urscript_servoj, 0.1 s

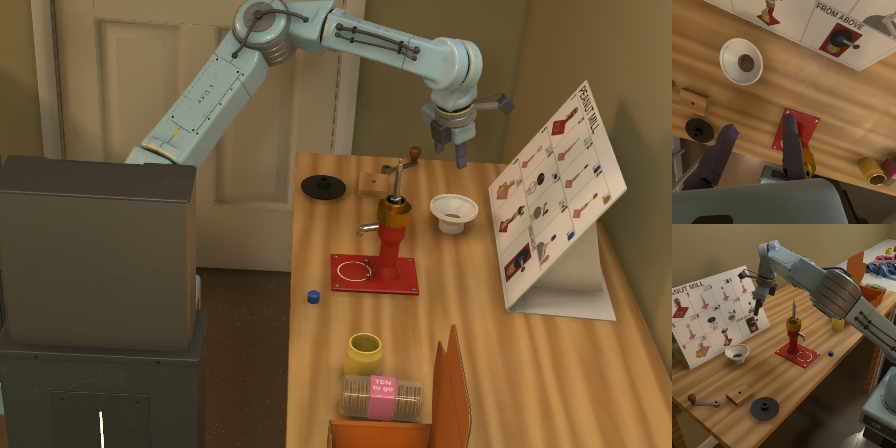R joints 35 49 -82 85 32 94 94, 200 -556 210, 12 -22 -97, -87 -50 1, 54. Torso joints 454. Camera -1380 -253 1064, 84 -5 -53, -1 -100 7
servoj([0.6089, 0.8545, -1.4276, 1.4857, 0.5605, 1.6442, 1.6484])
rq_move(62)
set_torso([0.454])

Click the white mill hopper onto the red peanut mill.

servoj([0.6586, 0.9376, -1.3535, 1.3256, 0.5044, 1.7316, 1.6737])
